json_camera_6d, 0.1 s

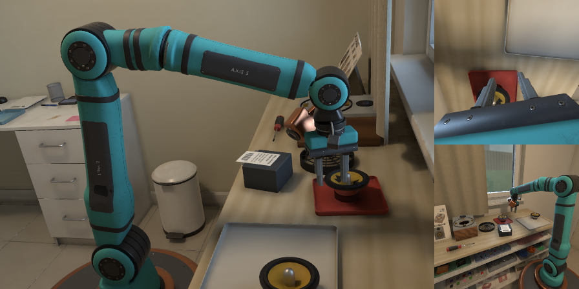R 274 80 1030, 13 91 40, -99 15 -1, 47. Camera 641, -13 -91 -39
{"arm": {"position": [0.274, 0.080, 1.030], "rotation": [0.073, 0.392, -0.917, -0.988, 0.151, -0.014], "gripper": 0.047}}

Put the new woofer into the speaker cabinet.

{"arm": {"position": [0.228, 0.110, 0.962], "rotation": [0.070, 0.386, -0.920, -0.989, 0.146, -0.014], "gripper": 0.047}}
